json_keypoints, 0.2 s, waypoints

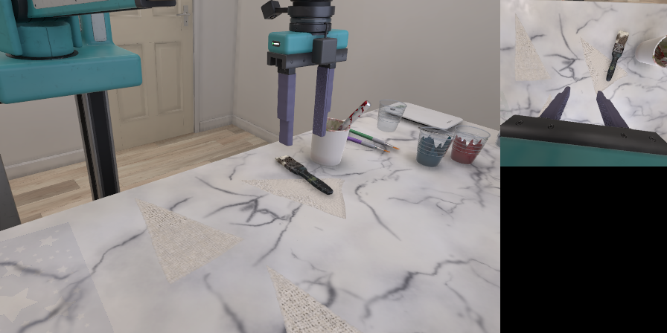R 732 227 164, 8 2 -100, 13 99 3, 66. Camera 1081 -229 394, -64 61 -47, 66 75 7
{"arm": {"points": [721.5, 224.4, 284.0, 725.9, 184.5, 163.0, 737.1, 269.7, 165.8]}}

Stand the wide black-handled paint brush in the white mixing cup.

{"arm": {"points": [711.8, 272.3, 260.0, 713.7, 235.5, 139.0, 725.6, 314.5, 141.6]}}
